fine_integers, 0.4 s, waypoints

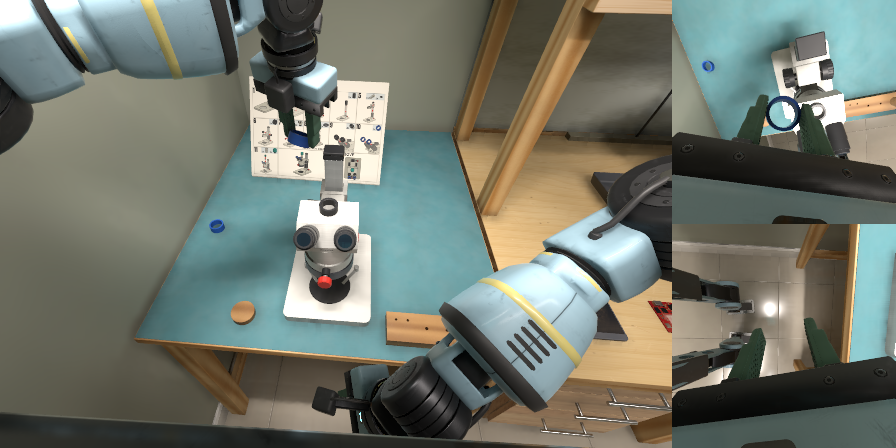R 242 0 87, 8 41 -91, 97 19 17, 46. L 587 84 376, 22 1 -98, -46 -88 -11, 37. Base. Head 3 47. Camera 134 4 648, 68 3 -73, 5 -100 0
24197,-18,8727,-17959,-22620,-5634,4632,58728,8376,37629,-29744,7383,-3275,3666,0,0,0,511,8202

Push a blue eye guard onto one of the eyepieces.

24187,-32,8718,-17960,-22619,-5633,4632,54332,5043,38853,-27422,13601,-2482,2843,22,-9,-1,514,8202
